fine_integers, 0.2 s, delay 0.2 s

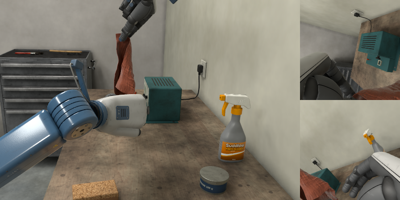R 709 -24 184, -14 93 -34, 99 14 -1, 24, tips 22 43 177, 34 89 178, 9 89 178, -14 57 93, -30 55 84. L 706 126 379, -53 19 -83, -34 -94 0, 0, tips 21 -56 177, 23 -75 179, 9 -64 89, -14 -61 80, -31 -59 72. Camera 762 -856 469, 3 95 -30, 100 -2 4
70897,-2422,18441,-13402,-15395,-9254,2419,2164,4349,17676,3387,8882,17767,889,8914,17786,-1373,5706,9337,-3050,5548,8447,70604,12596,37893,-28633,5079,8823,0,2126,-5648,17716,2318,-7520,17896,913,-6428,8882,-1416,-6119,7956,-3101,-5908,7211

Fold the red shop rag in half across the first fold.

70888,-2433,18446,-13405,-15398,-9252,2445,2175,4330,17680,3389,8874,17768,887,8945,17777,-1383,5732,9348,-2999,5562,8420,70613,12588,37893,-28631,5074,8821,0,2232,-7399,17154,2621,-5603,17192,915,-6434,8878,-1435,-6156,7923,-3043,-5905,7215
